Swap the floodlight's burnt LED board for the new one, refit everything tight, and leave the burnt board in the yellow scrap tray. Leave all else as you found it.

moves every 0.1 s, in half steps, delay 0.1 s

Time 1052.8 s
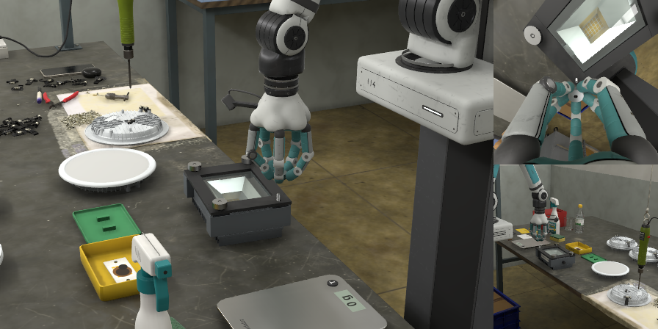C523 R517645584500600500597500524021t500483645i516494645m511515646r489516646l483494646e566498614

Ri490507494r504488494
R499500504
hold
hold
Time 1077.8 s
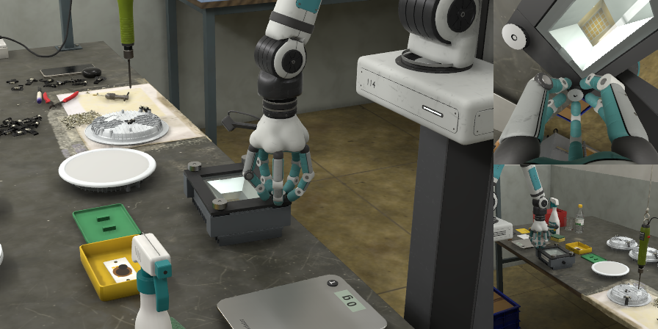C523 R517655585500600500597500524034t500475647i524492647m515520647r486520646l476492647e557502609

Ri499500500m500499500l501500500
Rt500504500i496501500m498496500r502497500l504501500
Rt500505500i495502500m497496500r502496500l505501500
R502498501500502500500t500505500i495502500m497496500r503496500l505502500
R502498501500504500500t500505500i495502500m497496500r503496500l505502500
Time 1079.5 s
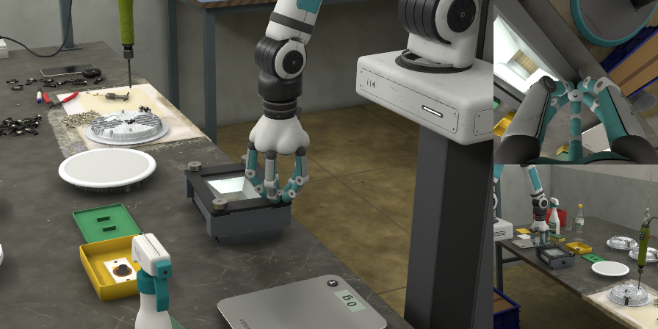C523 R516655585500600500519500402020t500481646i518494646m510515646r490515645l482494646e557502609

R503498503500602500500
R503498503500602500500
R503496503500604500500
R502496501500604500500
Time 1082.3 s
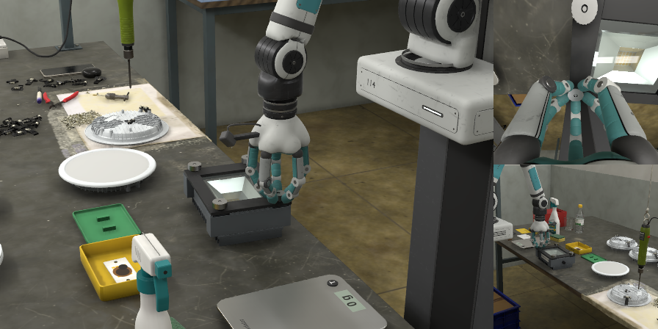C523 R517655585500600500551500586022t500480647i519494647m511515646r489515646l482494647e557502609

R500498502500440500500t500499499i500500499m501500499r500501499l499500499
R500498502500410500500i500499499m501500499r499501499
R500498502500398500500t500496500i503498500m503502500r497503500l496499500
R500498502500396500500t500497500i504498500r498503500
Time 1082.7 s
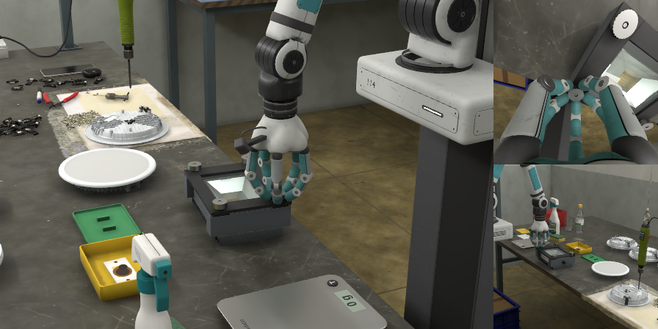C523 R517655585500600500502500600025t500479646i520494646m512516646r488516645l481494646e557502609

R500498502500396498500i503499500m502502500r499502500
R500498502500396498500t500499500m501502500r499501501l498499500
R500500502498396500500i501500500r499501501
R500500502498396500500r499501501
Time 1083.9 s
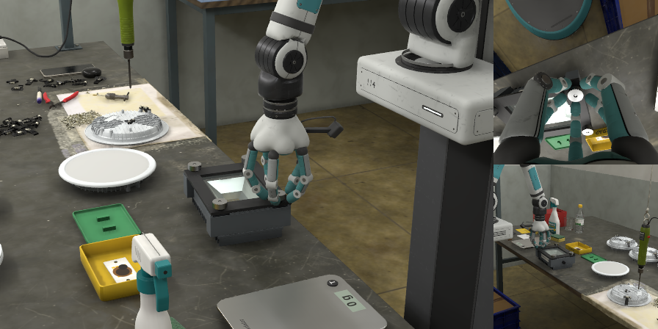C523 R517655585500600500429500429034t500475646i524492646m514520646r485520646l477493646e557502609

R500500502500396500500
R500498502500396500500
R500498502500396500500
R500498502500396500500
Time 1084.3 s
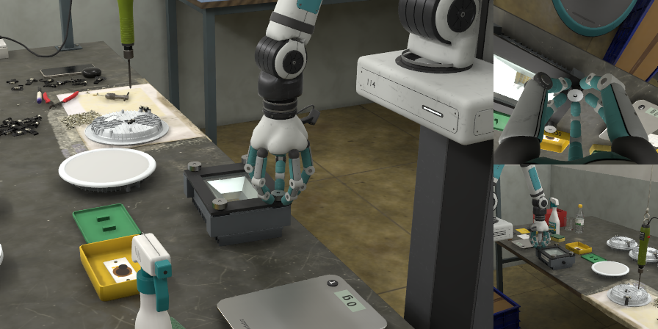C523 R516655585500600500500500400034t500475646i524492646m514520646r485520646l477493646e557502609

R501498504500396500500
R501498504500396500500
R502498501500396500500
R502498501500396500500
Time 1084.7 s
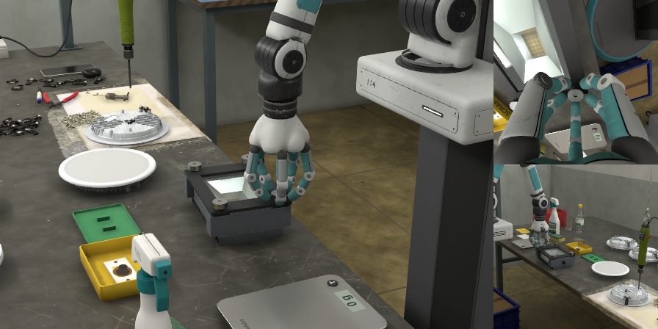C523 R516655585500600500571500430034t500475646i524492646m514520646r485520646l477493646e557502609

R500500502500396500500
R500500502500396500500
R500498502500398500500
R500498502498428500500
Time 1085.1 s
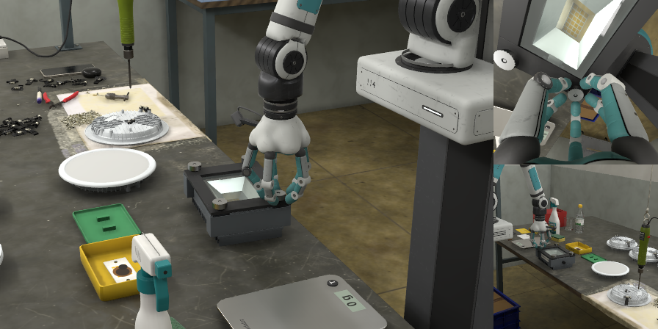C523 R517655585500600500600500501034t500475646i524492646m514520646r485520646l477493646e557502609

R501498504498470499500
R501498504500494500500
hold
R502498501500500500500
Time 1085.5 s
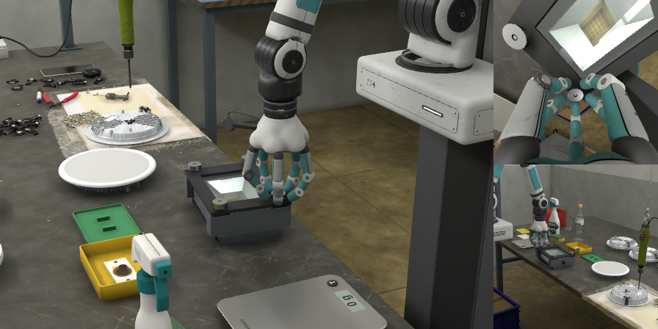C523 R517655585500600500597500524034t500475646i524492646m514520646r485520646l477493646e557502609

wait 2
Rt500503500i496501500m498497500r502498500l503501500
Rt500507500r504495500
R500500502500502500500t500504500i496502500m498496500r502497500l504501500
R500500502500504500500t500504500i495502500m498496500r502497500l504501500
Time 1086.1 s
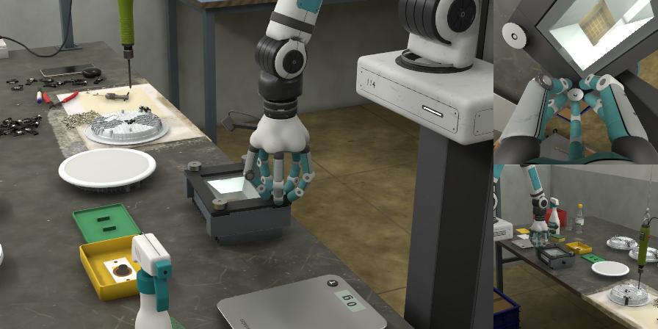C523 R517655585500600500597500524029t500478646i522493647m513519646r487519646l478493646e557502609

R500498502500516500500t500499500i495502500m498496500r502497500l504501500
R502498501500534500500i498501500m497496500l504501500
R502498501500560500500t500502499i497501498m498499499r501499499l501500499
R500500502500586500500t500507497i491503495m495494496r504495496l507502496
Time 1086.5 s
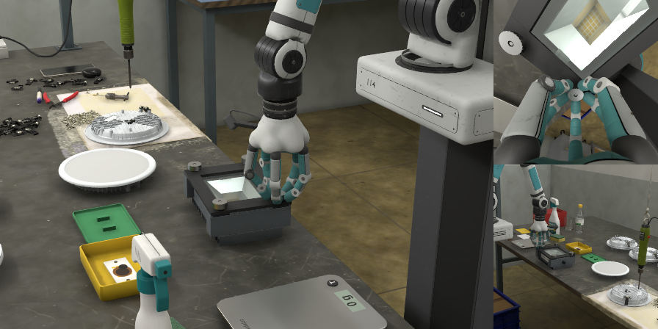C523 R517655585500600500599500511024t500479647i519493648m512515647r489515647l481494647e557502609

R500500502500598500500t500510495i486505492m492490492r507491493l512504493
R500498502500602500500t500511495i485506491m491488492r508489493l514504492
R500498502500602500500m492489492r507489493
R502498501500602500500l514502493
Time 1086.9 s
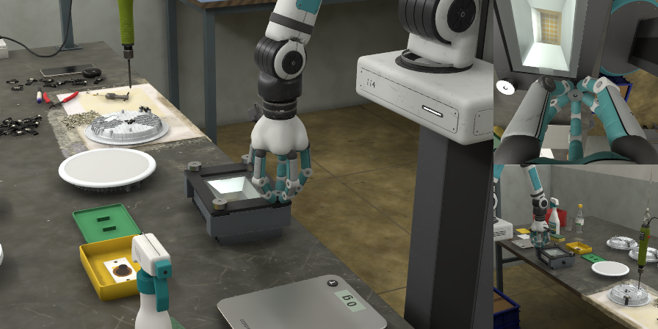C523 R517655585500600500583500444020t500481646i517493646m510514646r490514645l482496646e557502609

R503496503500602500500
R503496503500602500500i486507492m493489493
R503498503500602500500
R503498503500600500500
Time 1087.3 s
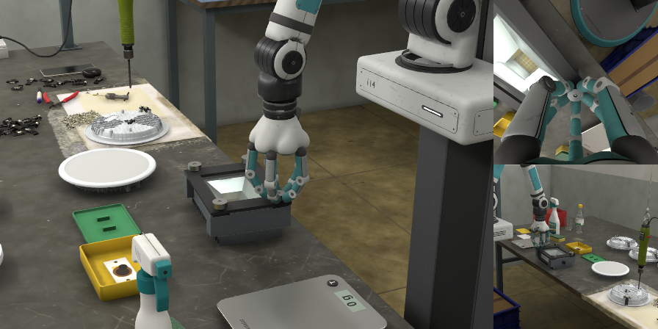C523 R516655585500600500520500402020t500481646i517494646m510514645r490514645l482496646e557502609

R503496503500600500500
R503496503500602500500
R503498503500602500500
R503498503500602500500
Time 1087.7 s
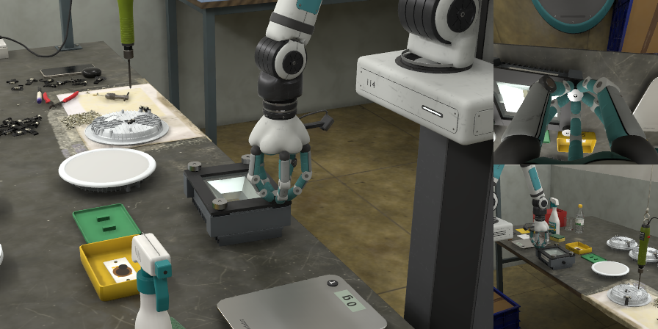C523 R516655585500600500447500415020t500481646i517494646m510515646r490514645l482496646e557502609

R503496503500602498500
R503496503500602498500
R502498501500602500500
R502498501500602500500
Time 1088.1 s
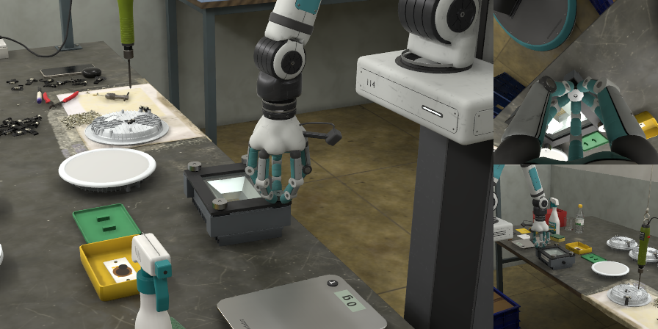C523 R516655585500600500405500468020t500482646i517494646m510515646r490515645l482496646e557502609

R502496501500600500500
R502496501500586500500
R502498501500568500500
R502498501500558500500i487507492l515501492
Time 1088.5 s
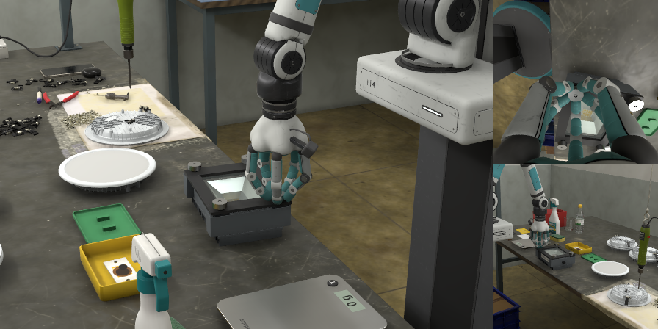C523 R516656585500600500409500541020t500482646i517494646m510515646r490515645l482496646e557502609

R502496501500554500500
R502496501500554500500
R502498501500556500500
R502496501500556500500
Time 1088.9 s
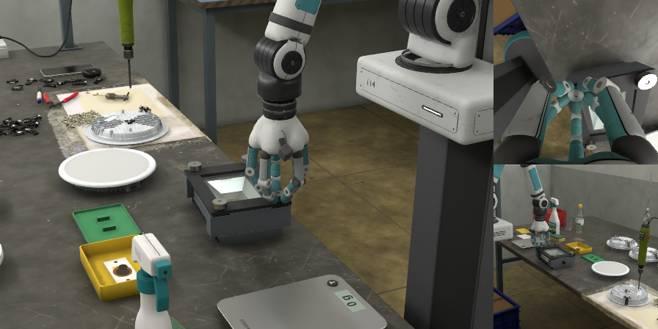C523 R516656585500600500439500579020t500482646i517494646m511514646r491515645l482496646e557502609

R502496501500554500500i487508492m491489493r505487493l514499493
R502498501500554500500
R502496501500556500500i487510492m489490492r503487493l514498493
R502496501500556500500
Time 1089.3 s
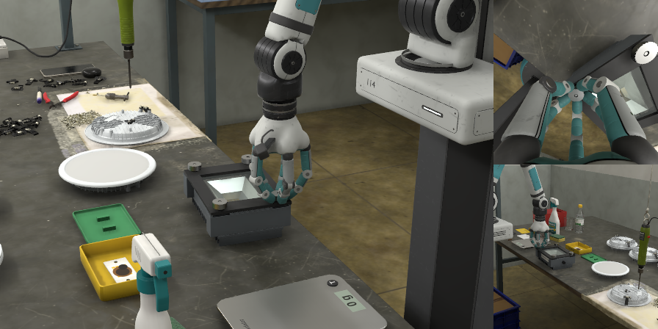C523 R517656585501600500476500597020t500482646i517492646m513514646r492516645l483497645e557502609

R502498501500556500500t500509495i488512492m488491492r502485493
R502498501500556500500
R502498501500556500500m486492492r500484493
R502498501500556500500m486494493r498484494l514498493
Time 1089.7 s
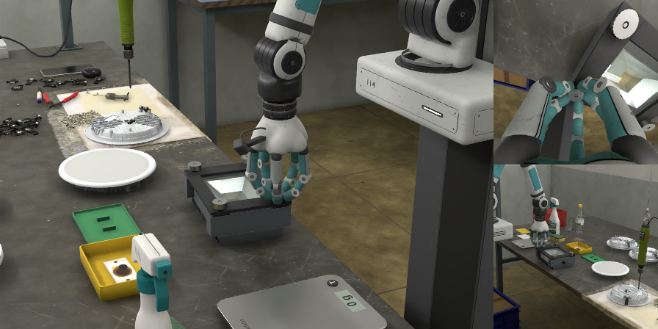C523 R516656585500600500518500598021t500482646i518495646m514512646r494517645l483496645e557502609

R502496501500556500500
R503498503500538500500m484496494r503485493l515495493
R503498503500516500500
Ri488512492m482497493l515494493
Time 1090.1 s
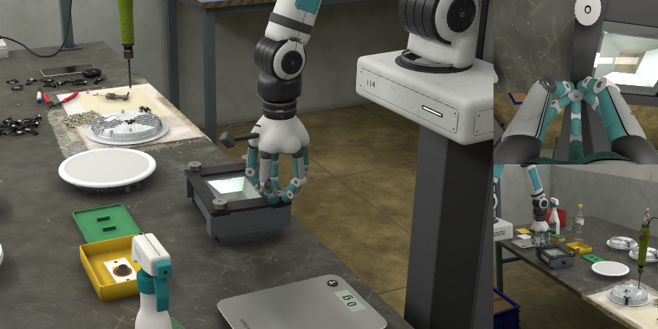C523 R516656585500600500550500587020t500482645i517494646m515511645r490515646l482498645e557502609

hold
Rt500508496i489509493m485497494r505488493l513495494
Rt500503499i496504498m494498498r502495498l506498498
Rt500501500i499500500m503498500r500501500l500501500
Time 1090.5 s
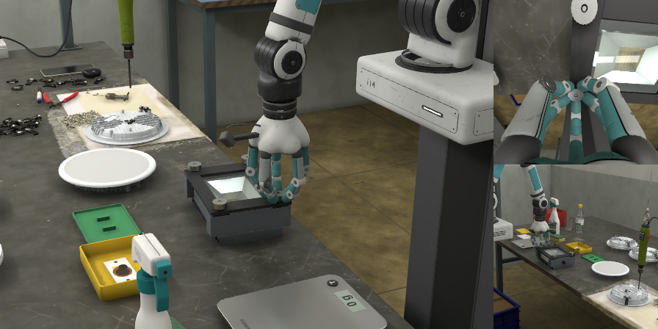C523 R517656585500600500553500585020t500482646i517493646m511515646r490515645l482497645e557502609

Rt500500499i500501500r499501500l499500500
Rt500500499i500501499m503499500r498501500
Rt500499499i501501499m503499499l499499500
R500498502t500498500i502501499m504499499r498502500l498499500
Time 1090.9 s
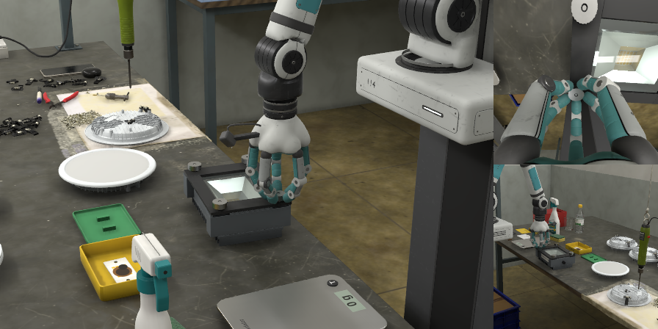C523 R517655585500600500553500585024t500480646i519491647m513515647r489516646l481497646e557502609

Rt500497500i504501499m505501499r498503500l496498500
Rm503501500l497499500
Rm502502500l498499500
Ri502500501m499503501r498501501l499498501
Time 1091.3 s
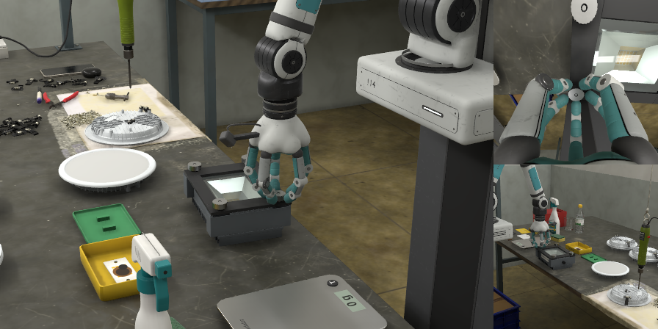C523 R517655585500600500553500585030t500477646i522492646m517515646r487519646l478496646e557502609

R500484502t500499501m498504501r498501501l499497501
R500464502500498500500t500498501
R498462511500468500500r499501500l499498500
R496474519500428500500m499501500l499499500
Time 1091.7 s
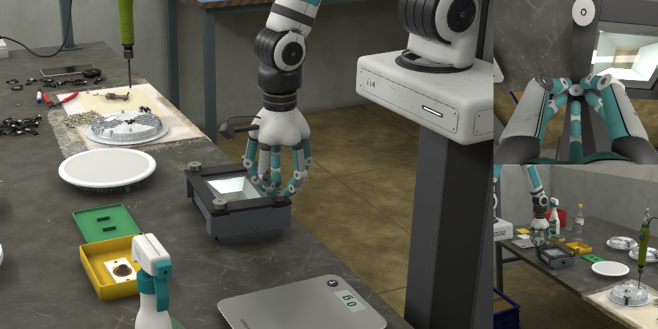C523 R517652585500600500553500585033t500476647i524492647m516519646r486519646l477494646e560501611

R494484524500410500500
R492488527500406500500
R493492529500406500500m500501500
R493494531500406500500
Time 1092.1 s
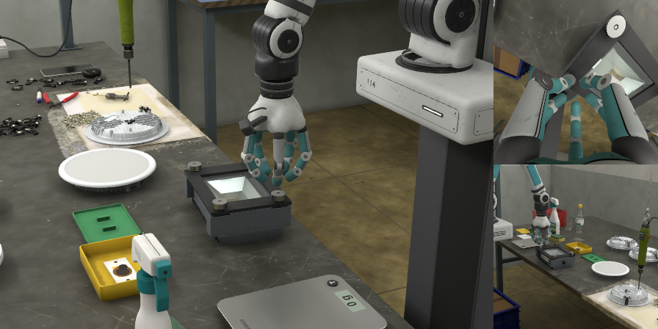C523 R515647590500600500485500599034t500475647i524492647m515520646r485520646l476493646e563499615

R491494531500406500500
R491496531500408500500
R493496529500408500500
R493496529500406500500
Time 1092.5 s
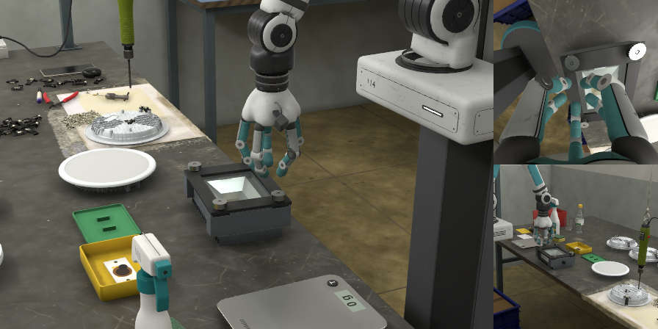C523 R513647596500600500424500566034t500475647i524492647m515520646r485520646l476493646e563498617

R493496531500406500500
R491498531500406500500
R491498529500406500500
R493496529500406500500
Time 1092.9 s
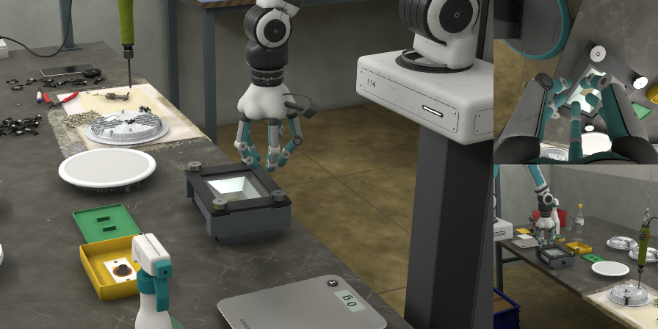C523 R511646603500600500400500500034t500475647i524492647m515520646r485520646l476493646e563498620

R493496529500406500500
R493498529500406500500
R491498529500406500500
R491496531500406500500
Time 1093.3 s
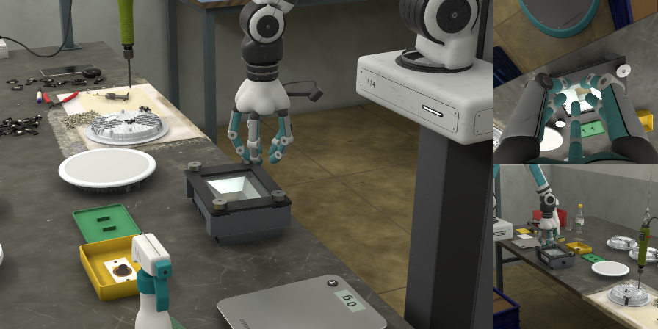C523 R509646609501600500424500435034t500475647i524492647m515520646r485520646l476493646e563498622

R493496531500406502500
R493498529500406502500
R493498529500406500500
R493496529500408500500
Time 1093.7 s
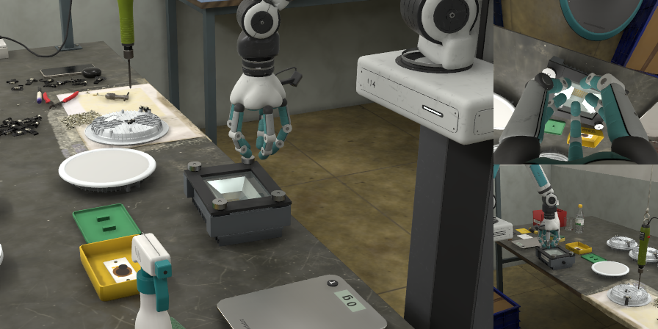C523 R507645615500600500486500401034t500475647i524492647m515520646r485520646l476493646e562498624

R493496529500408500500
R493498531500406502500
R493498531500406502500
R493496529500406500500
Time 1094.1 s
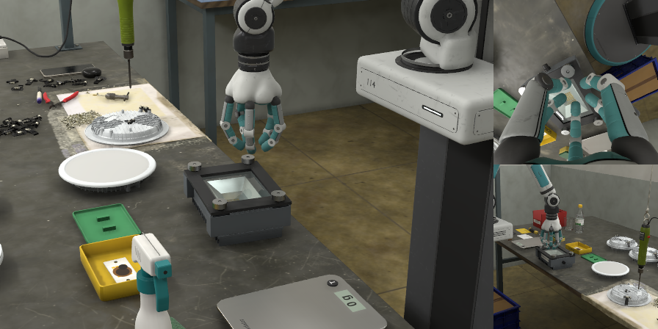C523 R505645621500600499553500415034t500475647i524492647m515520646r485520646l476493646e562498627

R491496529502408500500
R492498527500410500500
R495498520500436500500
R498498509500472502500
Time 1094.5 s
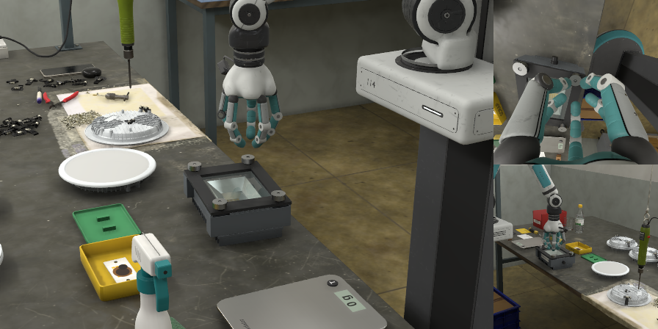C523 R503645627501600500594499467034t500475647i524492647m515520646r485520646l476493646e561498629

hold
R502498501500500500500
hold
hold
R500500500
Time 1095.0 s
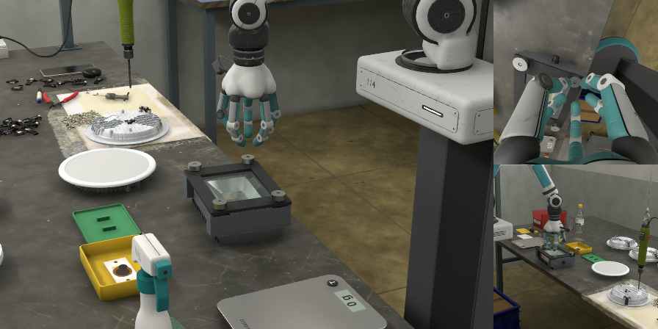C523 R503644628500600500596500473034t500475647i524492647m515520646r485520646l476493646e561498629

hold
hold
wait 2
R500518500
R500536500
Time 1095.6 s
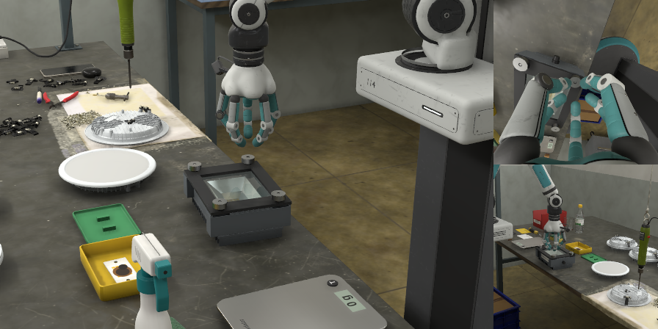C523 R503645627500600500596500473034t500475647i524492647m515520646r485520646l476493646e561498629

R500540500500498500500
R500534500
R500526502
R502518501
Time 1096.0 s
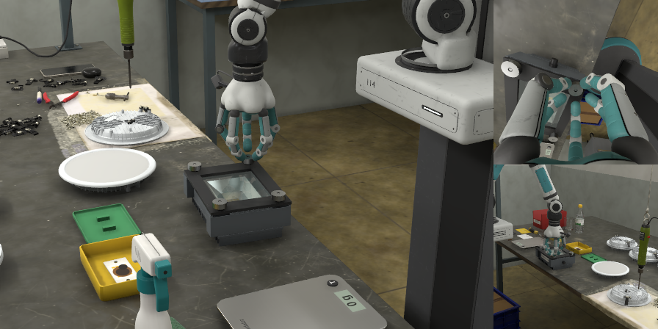C523 R503653627500600500596500474034t500475647i524492647m515520646r485520646l476493646e553502628

R502508501
hold
hold
Rt500502500i498501500m499499500r501499500l501500500
R500498500500502500500t500505500i495502500m497496500r503497500l504501500
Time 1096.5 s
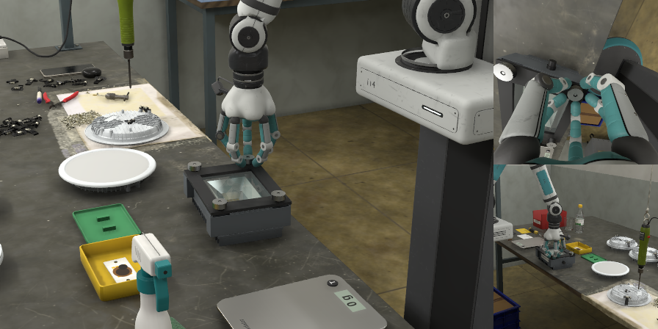C523 R503655627500600500596500474034t500475647i524492647m515520646r485520646l476493646e551503628

Rt500505500i495502500
R500500502500506500500t500505500i494502500m497496500r503496500l504501500
R502500501500522500500t500505500i495502500m497496500r502496500l504501500
R502498501500542500500t500500499i499500499m497496500r502496500l504501500
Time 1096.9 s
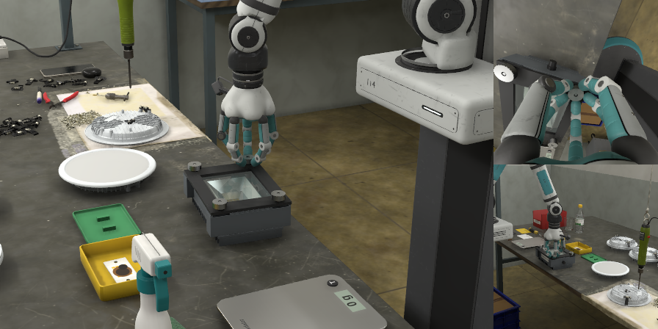C523 R503655627500600500596500471026t500480647i520494647m512517647r488517646l480494646e550503628

R502498500500568500500t500503498i495501497m498497498r501498498l503501498
R502500500500590500500t500507496i490504495m495494495r504494496l507502496
R500500502500600500500t500510495i487505493m493492493r506492494l511503493
R502498501500602500500t500511494i486506492m492491493r507491494l512503493
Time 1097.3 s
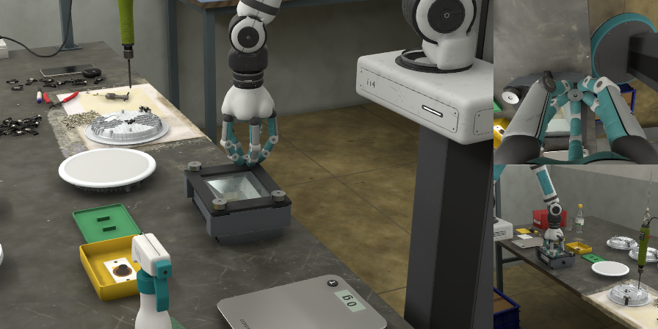C523 R503655627500600500571500430022t500480647i518493647m511515646r489515646l481494646e550503628

R502498500500602500500t500511495i485506492m492489493r508489493l514502493
R502498500500602500500i486506492l514502493
R502496500500602500500
R502498500500600500500
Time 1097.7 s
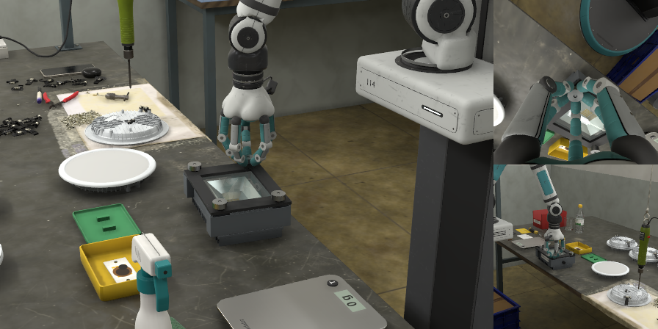C523 R503656627500600500502500400020t500482646i517494646m510515646r489515645l482495646e550503629

R502498501500600500500
R502498501500602500500
R502498501500602500500
R502498501500602500500
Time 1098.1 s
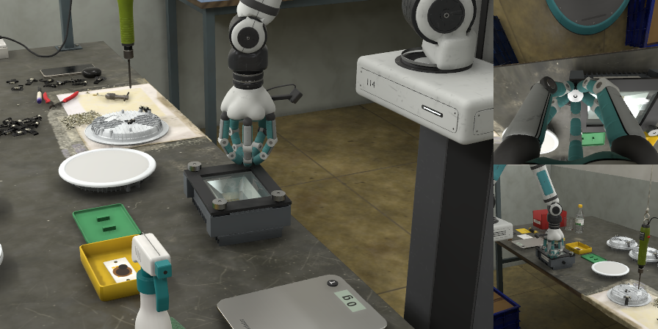C523 R503656627500600500432500427020t500482646i517494646m510515646r489515646l482495646e550503629

R502498501500602500500l515501493
R502498501500602500500
R502498501500602500500
R502498501500602500500
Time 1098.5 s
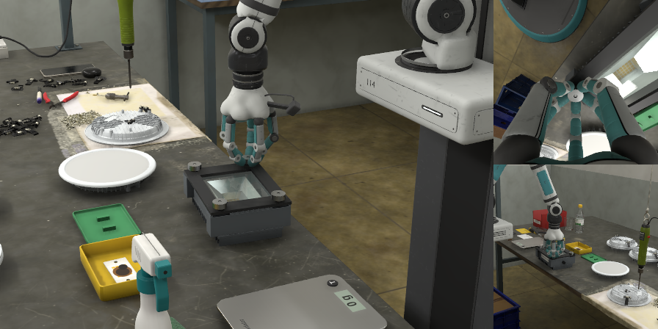C523 R503656627500600500400500495020t500482646i517495646m511515646r489515646l482495646e550503628

R502498501500602500500
R502498501500602500500
R502498501500598500500
R502498501500580500500
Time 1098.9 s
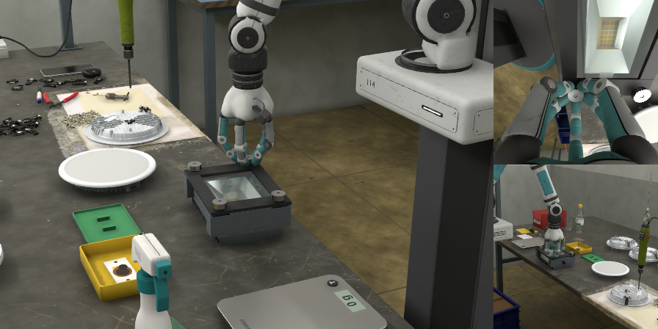C523 R503656627500600500425500566020t500482646i517495646m511515646r489515646l482495646e550503629

R502498500500562500500
R502498500500556502500
R502498501500556502500
R502498501500554500500
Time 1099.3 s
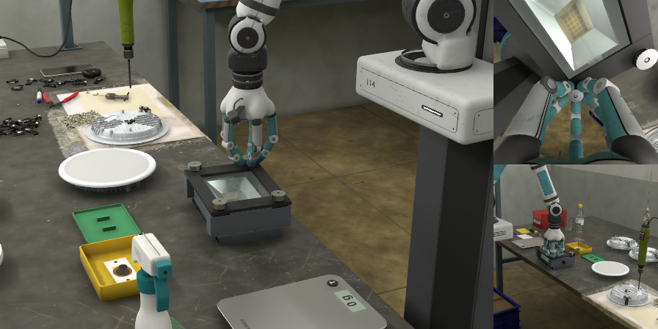C523 R503656627500600500464500593020t500482646i517495646m511515646r489515646l482495646e550503628

R502498500500554500500
R502498500500554500500i486506492r507489493l515500492
R502496501500554500500
R502498501500556500500
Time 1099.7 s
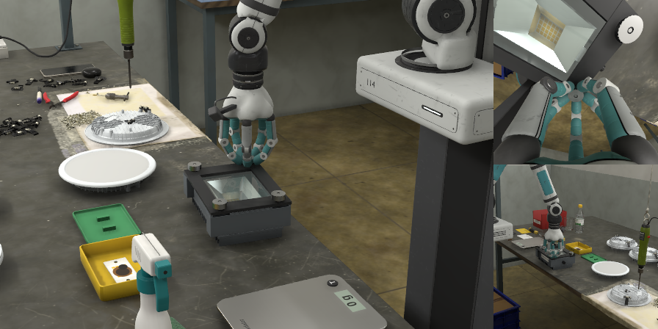C523 R503656627500600500510500600020t500482646i517494646m511515646r490515646l482495646e550503628

R502498500500556500500
R502496500500556500500i486509491m490490492r504487493l514499492
R502498501500556500500
R502498501500556500500i487511491m488491492r502486493l513501493
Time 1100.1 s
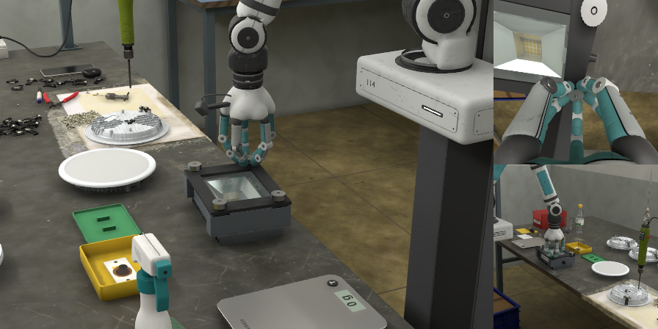C523 R503656627500600500545500589020t500482646i517492647m513514646r492516645l483494645e550503628

R502498501500556500500
R502498501500556500500
R502496501500550500500i487512491m487492492r501484493
R504498501500530500500t500510494i488511492m486493493r499483493l514498493
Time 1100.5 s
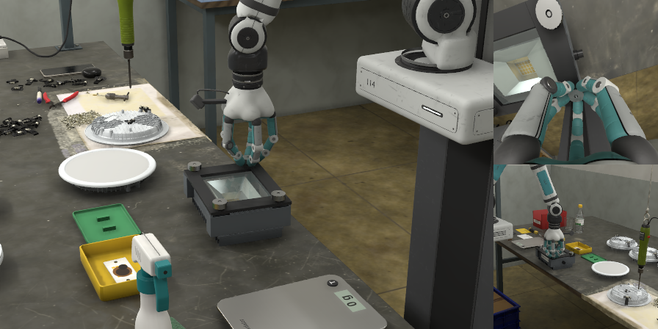C523 R503656627500600500581500559021t500482646i517493646m513513646r493517645l483495645e550503629

R504498499
hold
Rm485495493r504487493l515496493
R504496499t500507496i491506494m490496495r503491495l510499495
R504490499t500502499i497502499m497499499r501497499l503499499
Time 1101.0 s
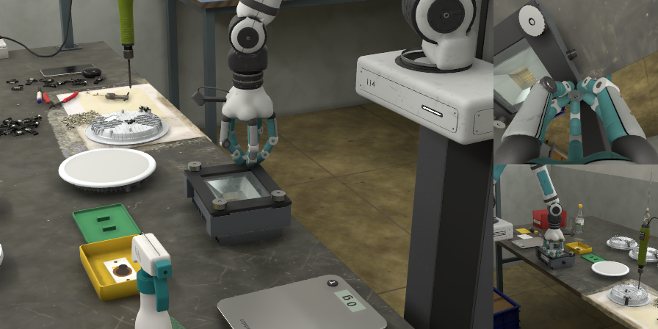C523 R503656627500600500587500548020t500482646i517494646m513512645r488514646l482496645e550503629

R502484500t500499500i501500500m501500500r500501500l499500500
R500472500
R501464504500498500500t500499500m500500499r500500499
R497464511500490500500t500497500i504499500m501503500r499502500l497499500
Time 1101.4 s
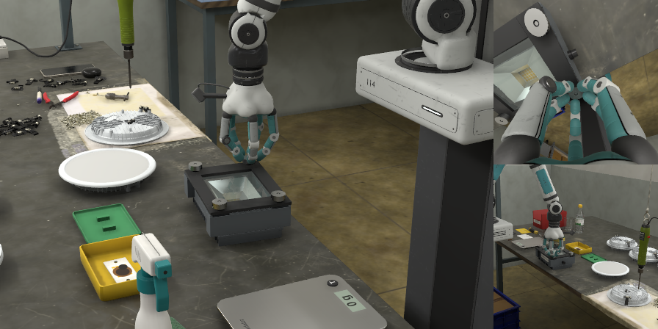C523 R503653627500600500588500548022t500481646i517494646m514513646r488515646l481496646e553501629

R487464524500478500500t500493501i508498501m502508501r496506501l493497501
R476462539500466500500t500490500i510497500m504510501r494509501l490495501
R468460553500458500500t500488500i511496500m505511501r493510501l488495501
R461458567500452500500t500488500i512496500m506511500r493511500l488495500
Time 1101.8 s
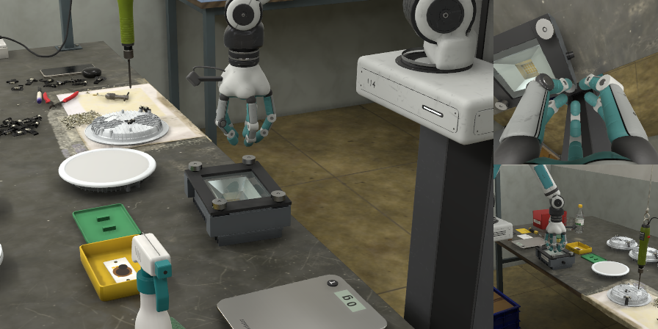C523 R501646631500600500581500558031t500476647i522493647m515517646r486519646l477494646e559499630

R455456577500446500500t500489500i512496500m507511500r493510500l488495500
R453456579500444500500t500489500i512496500m507511500r493510500l488496500
R454458575500446500500t500489500i512497500m507510500r493510500l488496500
R459462568502450500500t500489500i511497500m507510500r493510500l489496500
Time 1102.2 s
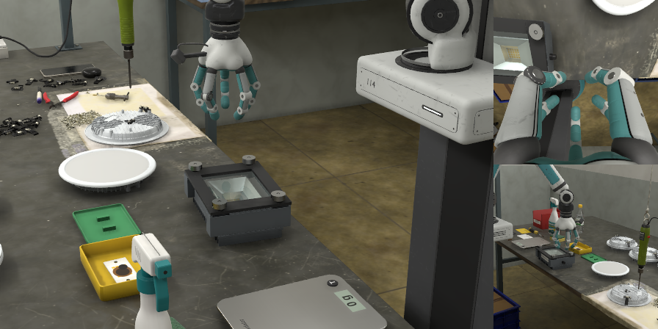C523 R490635648500600499549501587063t500460646i537488646m523532646r476532647l462488646e559499635

R463468560502456500500t500489500i511497500m507510500r493510500l489496500
R469472551500464500500t500489500i511496500m507510500r493510500l489496500
R477476541500470502500t500489500i512496500m507510500r493510500l489496500
R483482531500476502500t500489500i512496500m507510500r493510500l489496500
